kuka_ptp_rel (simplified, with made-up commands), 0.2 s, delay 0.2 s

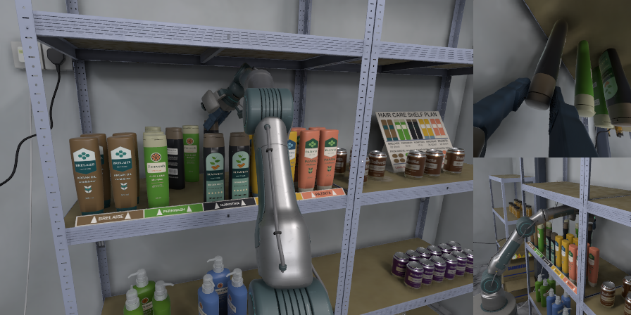R joints 12 29 51 36 76 -59, 735 1 1225, 48 48 -73, -71 70 0, 39. Torso joints 43. Base. Camera -299 193 1333, 93 -28 -22, -29 -96 1

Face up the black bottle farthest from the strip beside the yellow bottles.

PTP_REL {A1 -0.32, A2 -1.78, A3 2.87, A4 -0.90, A5 -2.37, A6 1.09}
GRIP(0.0)
